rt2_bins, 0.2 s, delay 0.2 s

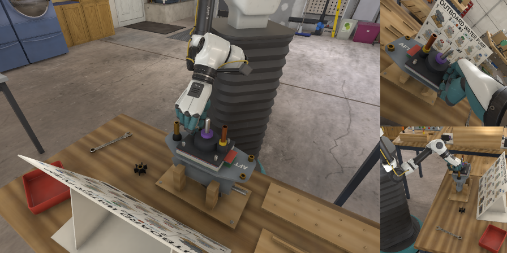R 444 -343 191, 0 0 -100, 75 -66 0, 2, tips 19 34 106, 18 58 108, 7 43 71, -9 40 63, -21 39 57. Base. Camera 890 -466 562, -77 18 -61, 22 98 1

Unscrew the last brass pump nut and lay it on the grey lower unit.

0 128 129 128 126 127 56 232 127 129 127 127 129 128 128 128 128 128 128 128 128 128 128 128 128 128
